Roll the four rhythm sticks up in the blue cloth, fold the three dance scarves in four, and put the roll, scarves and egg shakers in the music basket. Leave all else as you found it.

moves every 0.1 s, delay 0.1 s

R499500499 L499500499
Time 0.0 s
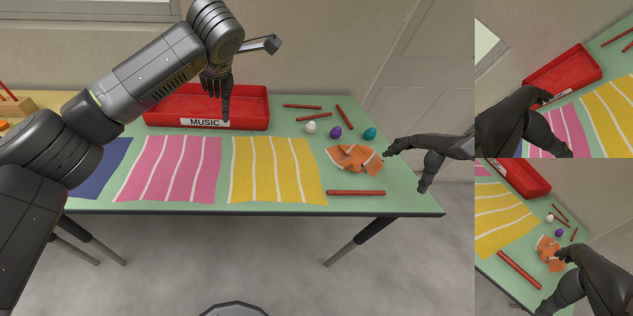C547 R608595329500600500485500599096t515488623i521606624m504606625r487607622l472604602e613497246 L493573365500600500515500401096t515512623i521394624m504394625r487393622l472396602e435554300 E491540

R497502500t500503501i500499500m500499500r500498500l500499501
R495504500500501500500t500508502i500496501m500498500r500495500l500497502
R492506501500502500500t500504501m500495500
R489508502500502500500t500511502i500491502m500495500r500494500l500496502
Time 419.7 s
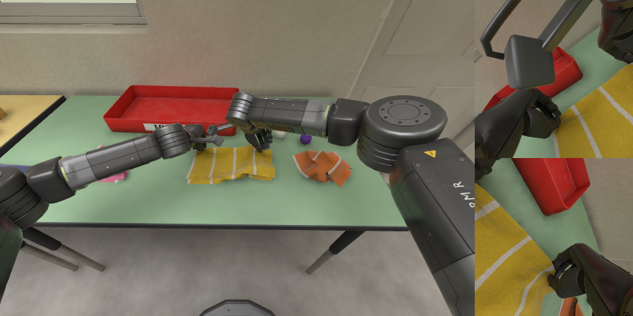C547 R521622371541590482501520598000t516544621i521558625m504557624r487554622l472556609e563554309 L470621372506597522498523403000t516456623i522444626m504446624r487451621l472448609e401576293 E500540

R500506513499500500500m500499500 L501508513
R500504509 L500506510499500500500
R501502505
hold
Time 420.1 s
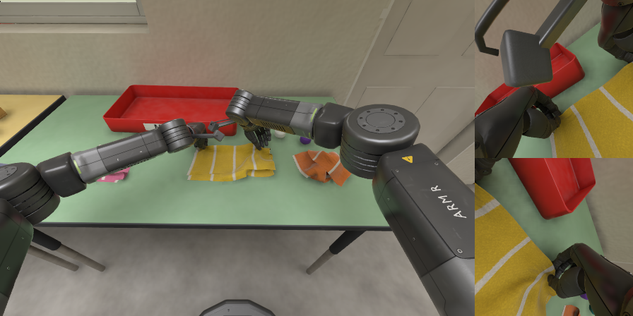C547 R521625376540589479501522597000t516544621i521558625m504557624r487554622l472556609e557557309 L470624378506598520498520402000t516456623i522444626m504446624r487451621l472448609e404577295 E500540

hold
hold
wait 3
R500499500
hold
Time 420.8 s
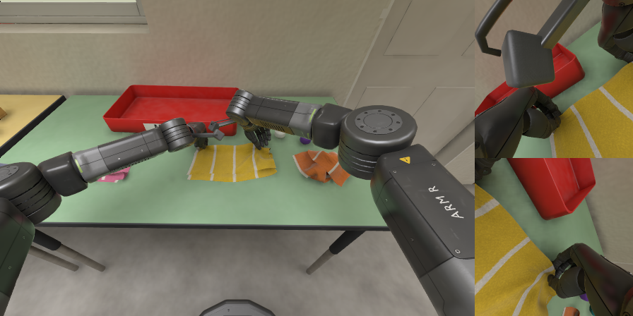C547 R521625377541589480501522598000t516544621i521558625m504557624r487554622l472556609e557558309 L470624378506598520498520402000t516456623i522444626m504446624r487451621l472448609e405577295 E500540

hold
hold
L501500500
Lt500495498i499506498m500501500r500498500l500498500
R501500499 Lt499503500i499501499m500497501r500494500l499494500
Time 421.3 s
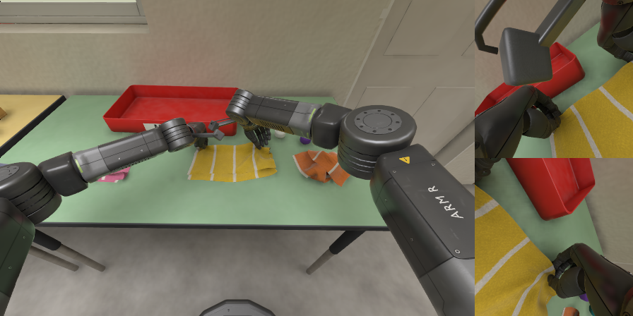C547 R521625377541589480501522598000t516544621i521558625m504557624r487554622l472556609e557558309 L470624378506598520498520402000t516456623i522444626m504446624r487451621l472448609e405577295 E500540

R501499499t500502500i499496499r500501500l500501500 Lt499509502i499497500m500494502r500492500l500494500
R501498499t500494502i499500500m500503501r500506500l500505500e500495500 L500499499m500495502r500493500l500494500
R500497499t499488502i500504500m500505501r500509500l501507500 L500498499t500511501i500493500m500493500r500491500l501493500
R500497499t500489502i500503500r500506500l500506500 L500497499t500504500i500497500m500498500r500496500l500495500
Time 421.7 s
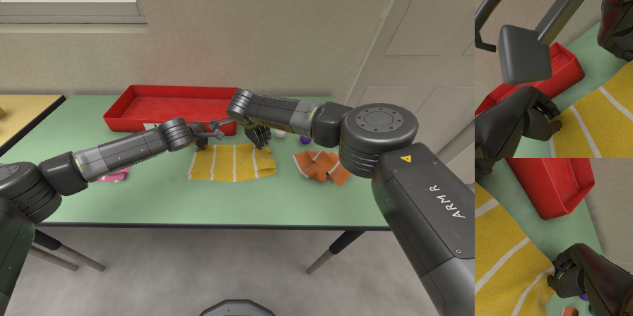C547 R521624377541589480501522598002t515541623i521558625m504558625r487557621l472559609e557557309 L470624378506598520498520402007t515464624i521442626m504441626r487443621l472442609e405576295 E500540

R500496499t500489501i500507500m500506500r500507500l500507500 L500495499t500506500i500494500m500494500r500493500l500492500
R501494499500500501500t500496501i500503501m500503501r500503500l500504500 L501494499t500502500i500498500m500498500r500498500l500496500
R501492499501499502500t500494500i500506500m500506500r500506500l500506500 L501492499500501500500t500506500i500494500m500494500r500494500l500493500
R502489499502498504500t500497500i500503500m500502500r500503500l500503500 L501489499500503500500t500502500i500498500m500499500r500498500l500498500
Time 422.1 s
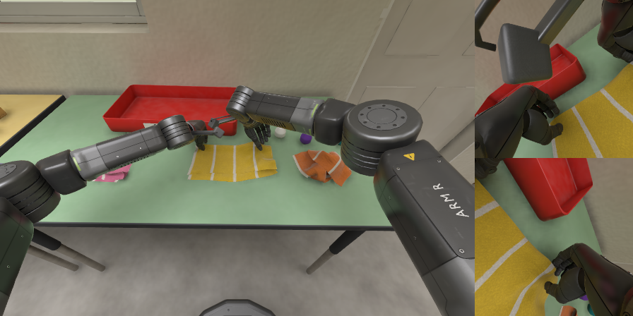C547 R521622377540589480500522598019t515530624i521564625m504564625r487564622l472566609e557555309 L470622378506598520498520402018t515469624i521437625m504436625r487436621l472434609e405576295 E500540

R503483496504496509500t500495500i500505500m500505500r500505500l500505500 L500482499499507500500t500506500i500495500m500495500r500495500l500495500
R506477493506495513500t500498500i500502500m500502500r500502500l500502500 L500477498499510501500t500502500i500498500m500498500r500498500l500498500
R508476491507494516500t500496500i500504500m500504500r500504500l500504500 L500476497499512501500t500505500i500495500m500495500r500495500l500495500e491482498
R508480489506493516500i500502500m500502500r500502500l500502500 L500480495498513500500t500502500i500498500m500498500r500498500l500498500
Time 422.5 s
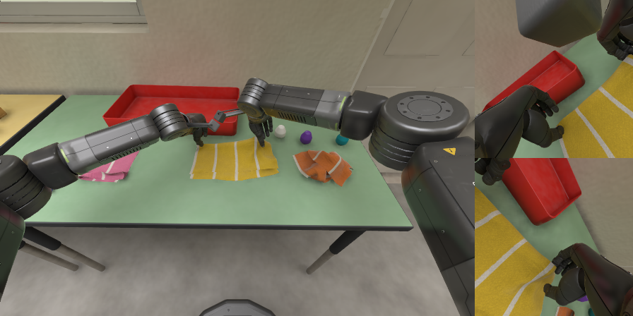C547 R522614375526596489491514599028t515525624i521569625m504569625r487569622l472571609e573550308 L471614377507598518486519403028t515474624i521432625m504432625r487431621l472429609e402570295 E500540

R507487486504489514500t500497500i500503500m500503500r500503500l500503500 L501487495498514500500t500504500i500497500m500497500r500497500l500497500
R506493482501486511500t500497500i500502500m500502500r500502500l500502500 L503493494498514501500i500498500m500498500
R506496478500484509500t500498500l500502500e537500485 L504496493498514501500m500498500r500498500l500498500
R506497474500484509500t500498500i500501500m500502500r500501500l500502500 L506497491498514501500t500502500i500498500m500498500r500498500
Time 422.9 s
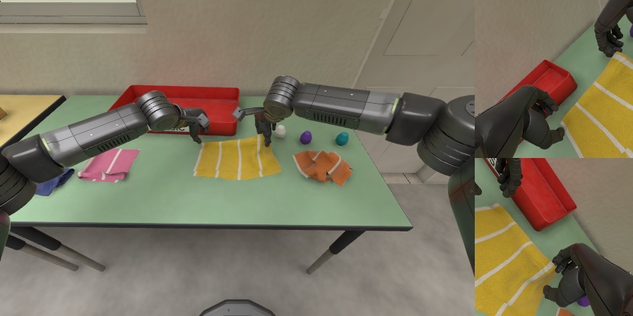C547 R524610370512599495474508596034t515522624i521572625m504571625r487572622l472574609e586550304 L471610376509599514469516406034t515478624i521429625m504429625r487429621l472426609e400567294 E500540

R505497471500483509500m500501500 L508498490498515501500i500499500l500499500
R504499470499483509500i500501500m500501500r500501500 L510499489497515501500i500499500l500499500
R503499472499483509500 L511499489497515501500
R503500472499483508500t500499500m500501500r500501500 L511499489498515501500i500499500m500499500r500499500l500499500
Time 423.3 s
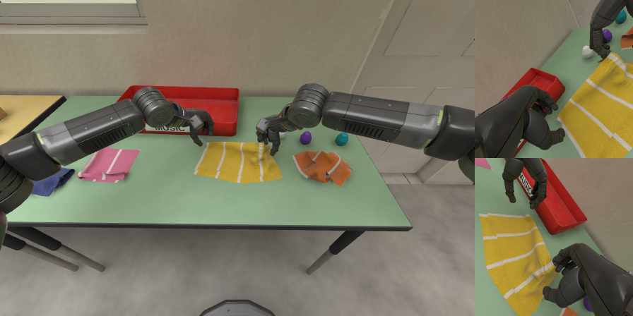C547 R525609358500600497449502586037t515521624i521573625m504573625r487573622l472575609e603552295 L475609371510599507448512415037t515479624i521427625m504427625r487427621l472425609e399566294 E500540

R501500473500483505500 L512500489499516501500
R498501474500483502500l500501500e513501490 L512501488499517501500t500501500
R495502473500482501500 L514502487498518501500
R494503473500481501500 L515503487498518501500
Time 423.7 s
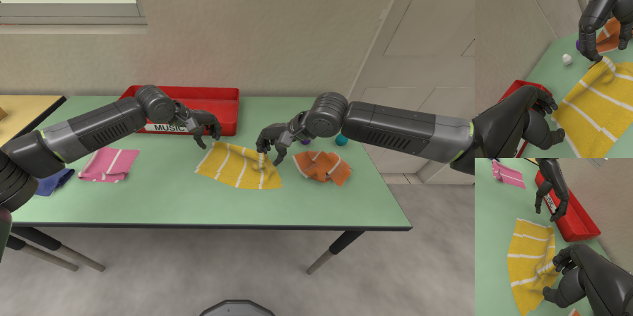C547 R524609348496600497430499571038t515520624i521573625m504573625r487574622l472576609e610554291 L480609367510599503429509430038t514480624i521427625m504426625r487426621l472425609e401567295 E500540

R493503474500481501500 L517503487499519501500
R492504476500482501500t500499500i500501500m500501500r500501500 L518504487499519501500l500499500e512502507
R491504479500482500500 L519504488499518501500
R490504483500482500500l500501500 L519504490499518501500t501501500i500499500m500499500r500499500
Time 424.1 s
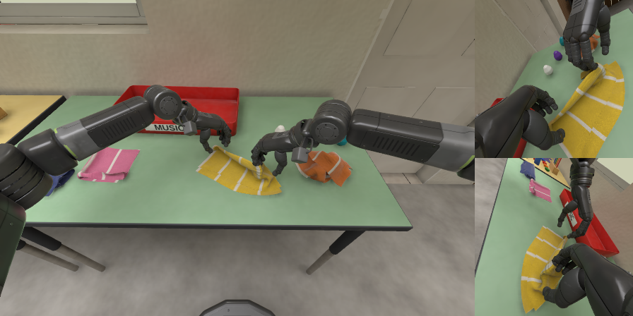C547 R522611339496600496415498553039t515520624i521574625m504574625r487574622l472576609e611555289 L486611362509600499415507448038t514480624i521427625m504426625r487426621l472424609e404568297 E500540

R488504488500481500500 L520504493499518501500
R486505493500481500500r500501500 L520505495499518502500l500499500
R483506496500481500500e483506513 L521505495500519502500
R479506497500482500500t500499500i500501500m500501500 L522505496500519501500t500501500i500499500
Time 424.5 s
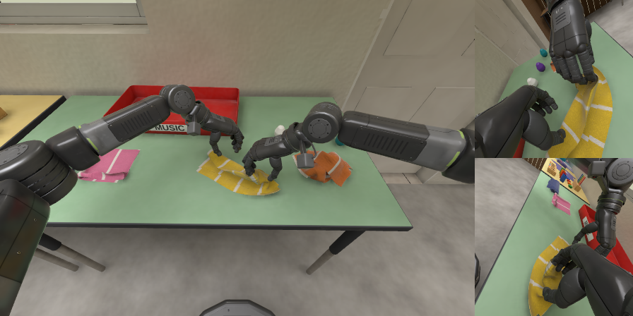C547 R517612335497600495404499529039t515520624i521574625m504574625r487575622l472577609e609558291 L494612360506600496404504471040t515481624i521426625m504426626r487425621l472423609e413569301 E500540

R478506497500483500500 L521506497500517501500
R478506498500485500500 L520506498500515502500
R481506498500488500500 L517505499500512501500
R485504499500491501500 L513504499500509501500
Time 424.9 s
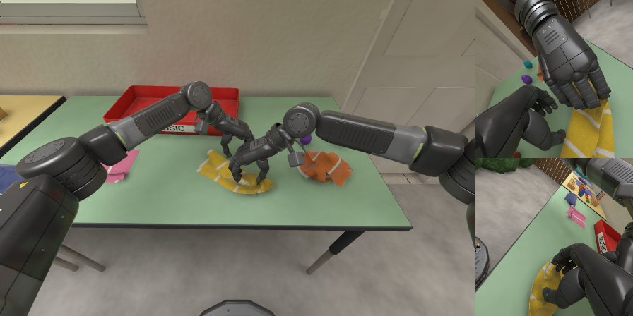C547 R507615334498600495400499505041t514519624i521575625m504575625r487575622l472577609e598562298 L504615359503600495400502496041t515481624i521425625m504426626r487425621l472423609e427571306 E500540

R492502499500495501500 L506503499500505501500
R497501499500498500500 L502501499
hold
hold
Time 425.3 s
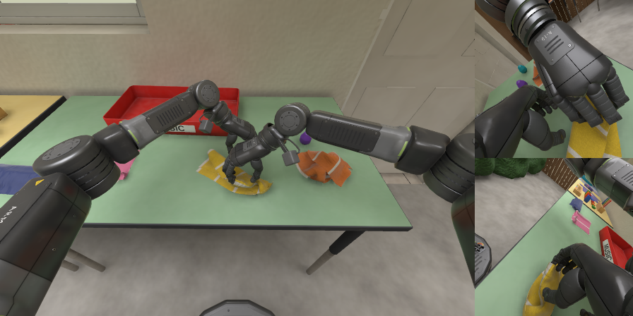C547 R505615334498600494400498500041t514519624i521575625m504575625r487575622l472577609e596563299 L505616359502600495400502501041t515481624i521425625m504426626r487425621l472423609e430571306 E500540

hold
R499500499t501502500i500499500m500499500r500495500l500496500
R498500499t501506500i500497500m500498500r500494500l500495500
R497500499t501500500i500499500m500499500r500496500l500497500
R497501500t500504500i500498500m500498500r500497500l500497500
Rt500501500i500498500m500498500r500499500l500499500
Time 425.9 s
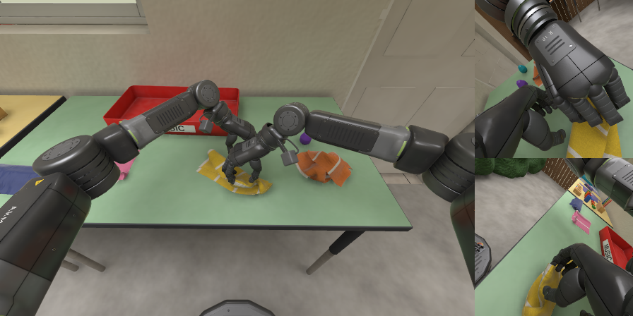C547 R505615334498600494400498500036t515522624i521573625m504574625r487570622l472573609e595563300 L505616359501600495400502501041t515481624i521425625m504426626r487425621l472423609e430571306 E500540

R498501499t500501500i500499500m500499500r500498500l500497500
R497500499t500505499i500496499m500498499r500497500l501497500
R497500499t500504500i500495500m500495500r500496500l501496500
R497500499
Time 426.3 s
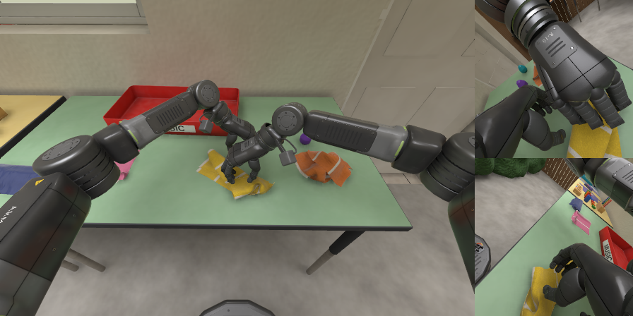C547 R503616334498600494400498500031t515525624i521570625m504571625r487568622l472570609e594563300 L505616359501600495400502500041t515481624i521425625m504426626r487425621l472423609e430571306 E500540

Rt500502501i500497501r500496500l500496500
R497500499t500503500i500496500m500495500
Rt500504500i500495500m500495500r500496500l500496500
R497500499t500505500i500494500m500495500
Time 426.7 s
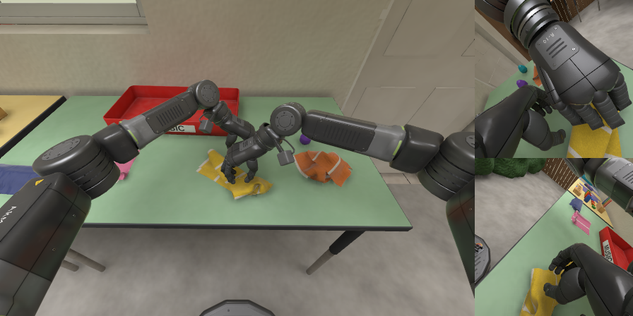C547 R503616334498600494400498500024t515528624i521566626m504567625r487564622l473566609e594563300 L505616359501600495400502500041t515481624i521425625m504426626r487425621l472423609e430571306 E500540

Ri500495500m500495500r500496500l500496500
R497500499t499504500i500496500m500496500
Rt500501500m500499500r500496500l500496500
R497501499t500506498i500496499m500499499
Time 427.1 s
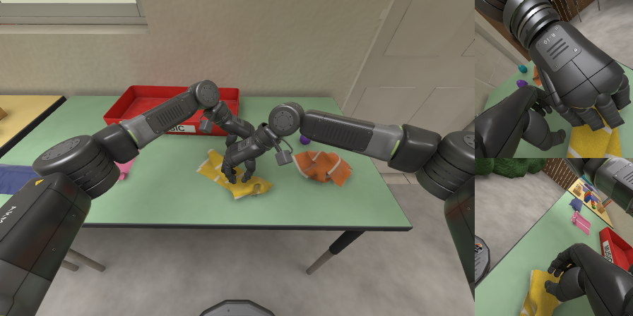C547 R502615334498600494400498500012t515533624i521560626m504560625r487560622l472562609e593563301 L505616359501600495400502500041t515481624i521425625m504426626r487425621l472423609e430571306 E500540

Rt500504500i500495500m500495500r500495500l500496500
R497501499i500495500m500495500r500495500l500495500
Ri500496500r500495500l500495500
Rt500503500i500495500m500495500r500496500l500496500
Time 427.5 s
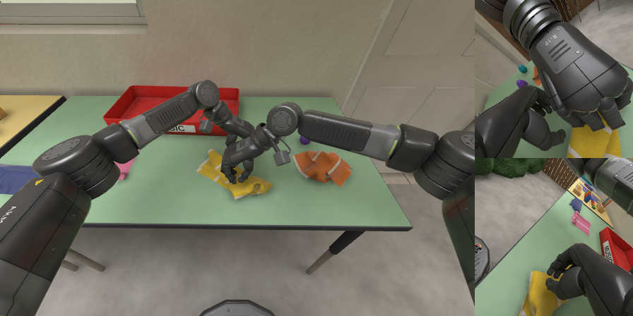C547 R501616334498600494400498500004t515537624i521555626m504556625r487555622l472557609e593563301 L505616359501600495400502500041t515481624i521425625m504426626r487425621l472423609e430571306 E500540

Rt500504500m500495500
Rt500504500
Rt500504500
Rt500504499i500497499
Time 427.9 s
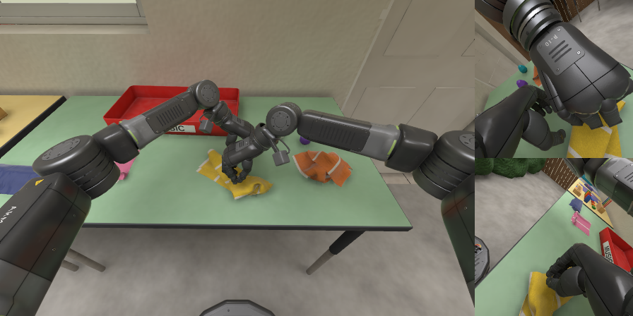C547 R500616334498600494400498500000t515540624i521551626m504551625r487551622l472553609e592563301 L505616359502600495400502500041t515481624i521425625m504426626r487425621l472423609e430571306 E500540

Rt501508497i500495498m500498499
Rt501506498i500496498
Rt500504499i499497499m500499500
Ri499497499
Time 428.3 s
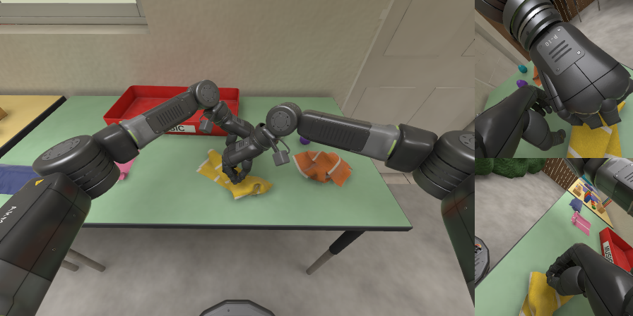C547 R500616334498600494400498500000t515542624i522551626m504550625r487551622l472553609e592563301 L505616359502600495400502500041t515481624i521425625m504426626r487425621l472423609e430571306 E500540

hold
Rt501503499
hold
Rt501503499
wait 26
R504497499500503500500e505493498 L494497499500497499500
R509493498500507500500t500502499i500498499m500501500r500501500 L489494500500493499500
R514489498500511500500t500496500i500504500m500506500r500506500l500506500 L483492500501489500500
